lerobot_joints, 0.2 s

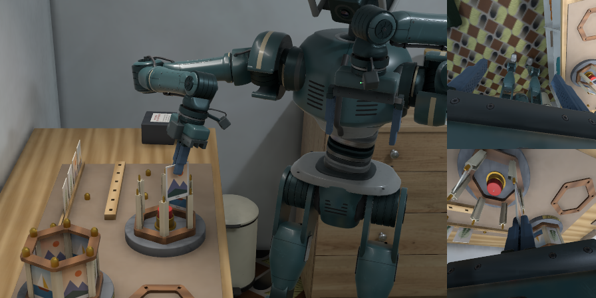R joints 64 71 -56 130 -109 102 87, 390 -323 228, 25 -18 -95, 57 82 0, 1. L joints 132 21 -112 73 -51 97 -133, 486 113 439, 0 0 -100, 0 -100 0, 110. Torso joints 476. Base. Camera 1663 298 934, -84 -33 -42, -38 93 2
{"right_j1.pos": 64.1, "right_j2.pos": 71.4, "right_j3.pos": -55.8, "right_j4.pos": 130.0, "right_j5.pos": -108.5, "right_j6.pos": 102.3, "right_j7.pos": 87.1, "right_grip.pos": 1, "left_j1.pos": 132.4, "left_j2.pos": 20.5, "left_j3.pos": -111.9, "left_j4.pos": 73.1, "left_j5.pos": -51.3, "left_j6.pos": 97.4, "left_j7.pos": -132.6, "left_grip.pos": 100, "t1.pos": 476.3, "forward.pos": 0.0, "left.pos": 0.0, "turn_left.pos": 0.0}

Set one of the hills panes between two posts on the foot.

{"right_j1.pos": 63.6, "right_j2.pos": 71.5, "right_j3.pos": -56.1, "right_j4.pos": 130.0, "right_j5.pos": -109.1, "right_j6.pos": 101.8, "right_j7.pos": 87.2, "right_grip.pos": 0, "left_j1.pos": 132.4, "left_j2.pos": 20.5, "left_j3.pos": -111.9, "left_j4.pos": 73.1, "left_j5.pos": -51.3, "left_j6.pos": 97.4, "left_j7.pos": -132.6, "left_grip.pos": 100, "t1.pos": 476.3, "forward.pos": 0.1, "left.pos": 0.1, "turn_left.pos": 0.0}
